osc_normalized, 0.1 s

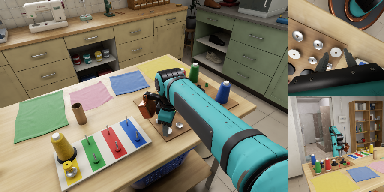R 349 -163 35, 0 0 -100, -39 92 0, 48. Camera 68 211 579, 58 -53 -63, -71 -71 -6

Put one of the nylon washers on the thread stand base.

[-0.004, -0.001, -0.006, 0.000, 0.000, 0.000, 0.12]
